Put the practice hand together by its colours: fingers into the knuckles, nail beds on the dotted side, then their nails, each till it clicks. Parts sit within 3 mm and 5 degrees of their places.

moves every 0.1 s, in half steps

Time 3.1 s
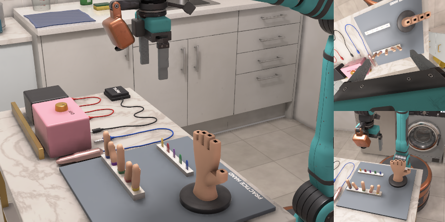C524 R493592520500600500538500407110

R502498501500500500460
R504498501499500502460
R510498499497498505460
R520508499495496512460
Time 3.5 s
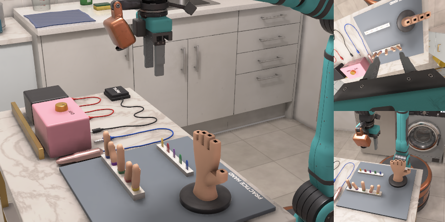C524 R493592520499600499538500408045

R534528497492494519500
R547552496488494526500
R557572495485492531500
R557580495486492533500
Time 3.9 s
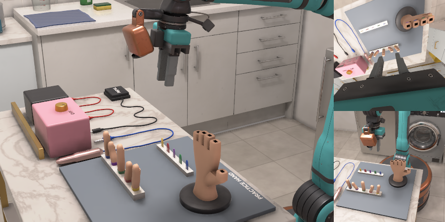C524 R501601519485599492542499409034

R551578497487492530500
R538564496492494523500
R524548498493496514500
R514530498
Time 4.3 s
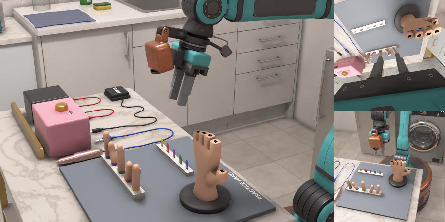C524 R507612519473595487545500411034

hold
hold
R502498501
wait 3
R500498500
R491500496
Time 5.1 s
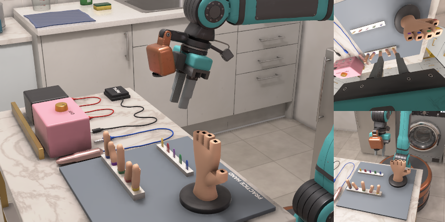C524 R507613519473595486545500411034

R475506492
R453524486
R432544479
R417564474
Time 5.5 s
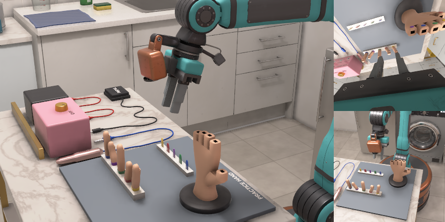C524 R501616517473595486545500411034

R410576472
R410584472499500502500
R417588474
R428586478
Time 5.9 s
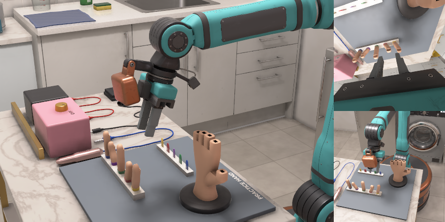C524 R485630512473595486545500411034

R444580484
R466564488
R484546494
R495524497
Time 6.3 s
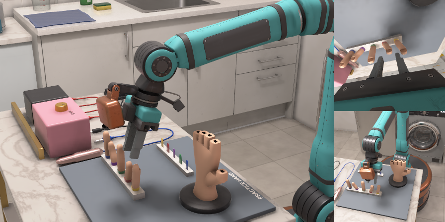C524 R478642510472595486545500411034

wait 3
R502498501
hold
hold
R502502501
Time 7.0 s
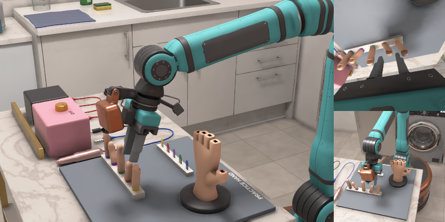C524 R477644509472595486545500411034

R502514499500498500500
R500530500
R500536500502498499500
R500534500
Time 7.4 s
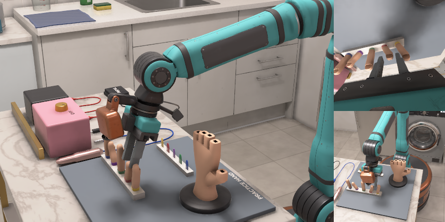C524 R477648509472595486546500411034

R502520499
R502510501500500500466
R502502501
hold
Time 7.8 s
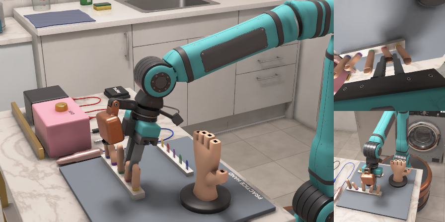C524 R477650509472595486546501411020

hold
R502500499
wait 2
R502494499
R502478499
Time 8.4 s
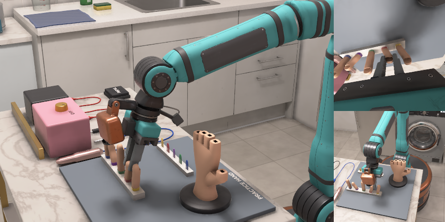C524 R477650509472595486546501411020

R506454498
R517422493
R535398483
R556390471
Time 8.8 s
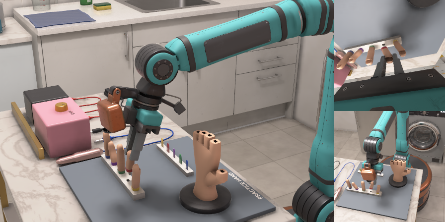C524 R479640508472595486546501411020

R572392460
R587402452
R594410448
R602418446
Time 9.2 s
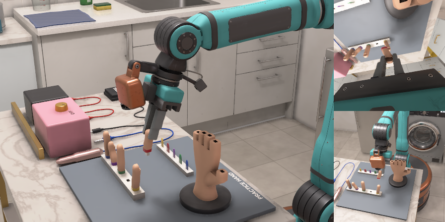C524 R492624501472595487546501411020

R606424445
R607428443
R609432442
R610436440
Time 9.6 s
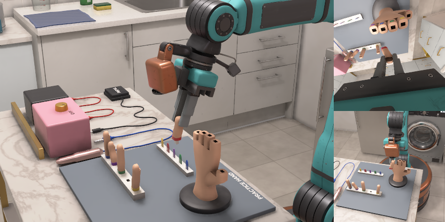C524 R510612491472595487546501411020

R611440442
R605454443
R593470451
R567492464
